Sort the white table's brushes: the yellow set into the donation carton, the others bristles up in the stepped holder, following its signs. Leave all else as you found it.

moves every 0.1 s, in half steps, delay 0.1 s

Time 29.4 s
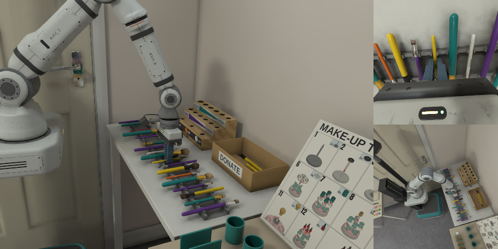C520 R488628498500600500458500591006e441489494

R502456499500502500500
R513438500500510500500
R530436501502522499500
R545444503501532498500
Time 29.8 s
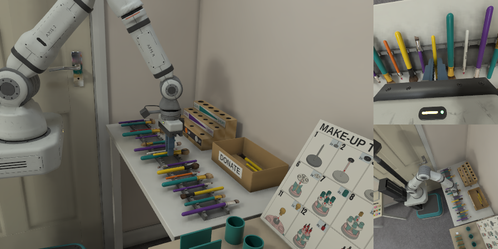C520 R491617499500600500465500594007e436484494

R551456503501538498500
R553470503502540499500
R554478505502540499500
R554482505501540498500
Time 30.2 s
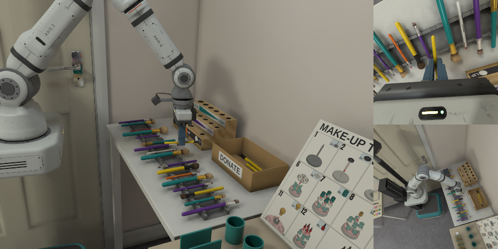C520 R502610499501600501492499600006e436485493

R554484505501540498500
R553488503501540498500
R555490502502540499500
R553492503502540499500
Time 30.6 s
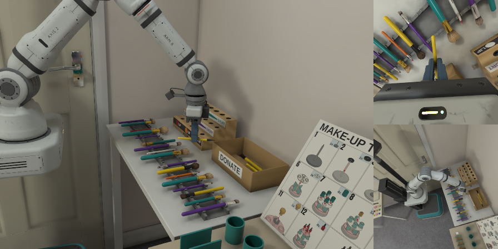C520 R513607500503600501520498598006e441489494

R554494505503540497500
R554494505503540497500
R556494504503540497500
R553498503504540499500
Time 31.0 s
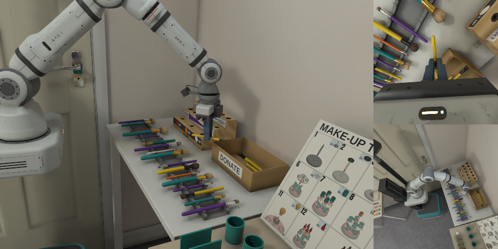C520 R524606501504600502547496588006e446494494

R553498503503538497500
R554498505503538497500
R554500505503540497500
R554504505504540499500
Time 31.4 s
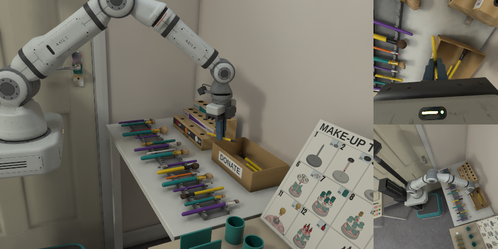C520 R535606502506600503570493571006e451501494

R554504505504540499500
R549506504503536497500
R545508503503532497500
R534510502503524497500
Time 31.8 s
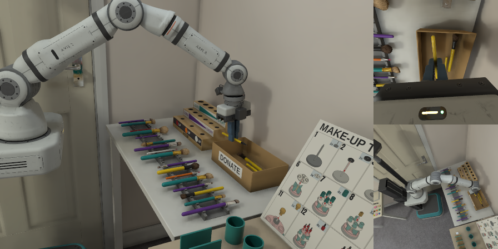C520 R545607502508600504586491551006e457509494

R525512501504518499500
R513508500502510499500
hold
hold
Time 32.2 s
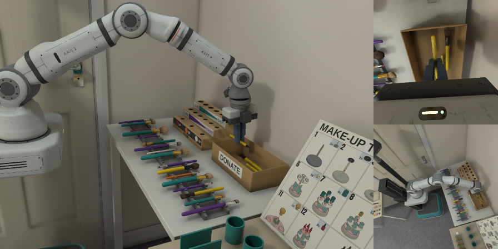C520 R549609502509600504590490543006e459512494

hold
R502516499
R504534501
R504554501
R505560503500502500500
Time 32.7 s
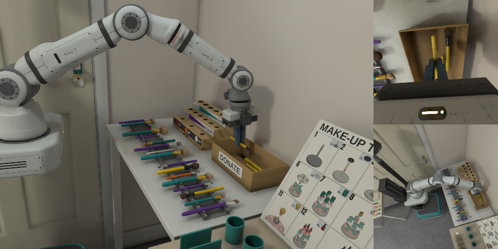C520 R549613503509600504590490543006e461516494

R505562503
R505556503
R504544501
R502532499
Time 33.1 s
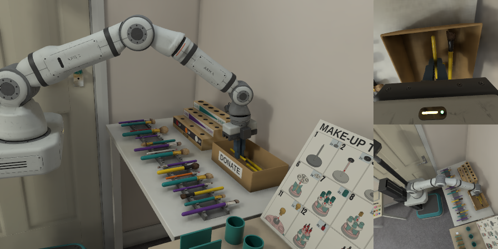C520 R550626503509600504590491542006e464523495

R500516500
hold
hold
R500498500
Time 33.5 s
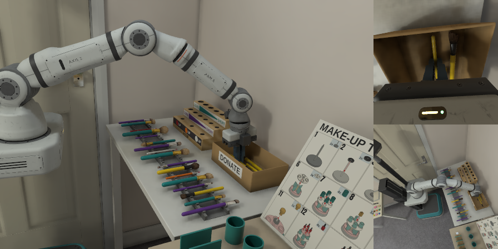C520 R551629503509600504590490542006e465524495

R500500500500500500510
R500500500500500500507
hold
hold
hold
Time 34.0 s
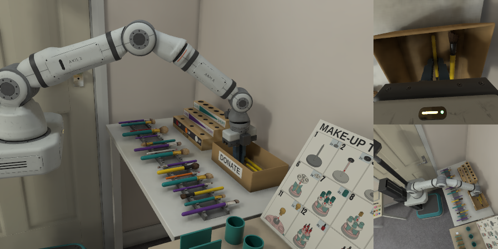C520 R551629503509600504590490542013e465524495

hold
R498478499
R495454497
R493428496500498500500
R489416491500494500500
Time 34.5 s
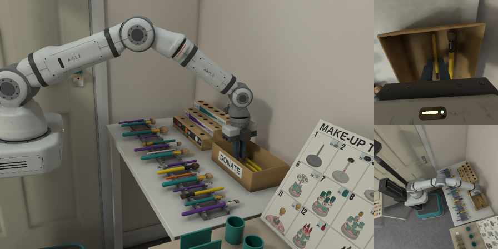C520 R550621503509600504590490543013e463519495

R483420478498484501500
R472432463496470499513
R470452455494462500500
R469468453494460502500
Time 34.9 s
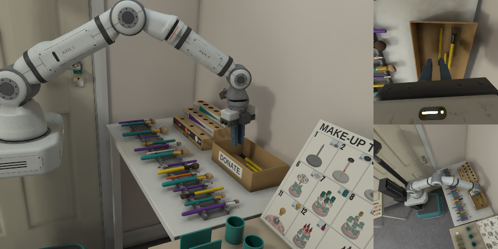C520 R545607496509600503581491558025e456507491

R472480454494462502500
R472484454496462501500
R470486455496460499500
R470492455496460501500
